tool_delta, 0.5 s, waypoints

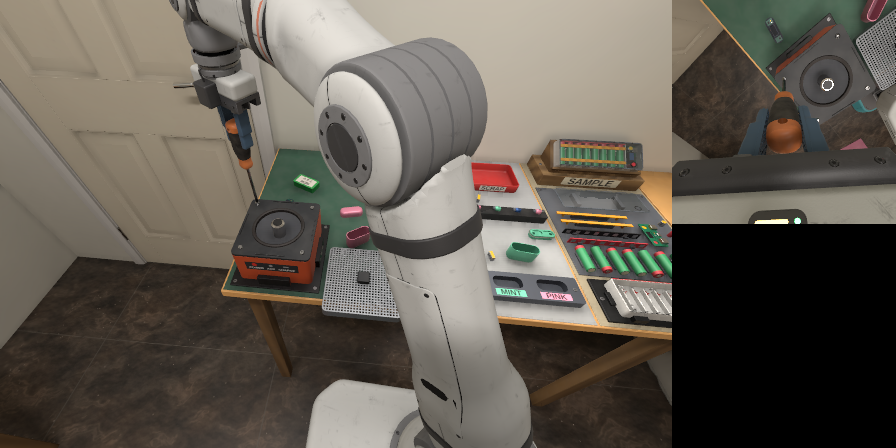R -180 311 498, 0 100 0, 77 0 -64, 31. Base. Head 8 48. Camera 580, 0 74 67, 100 0 0

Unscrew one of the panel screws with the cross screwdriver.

R501498493500500584491 B500500500
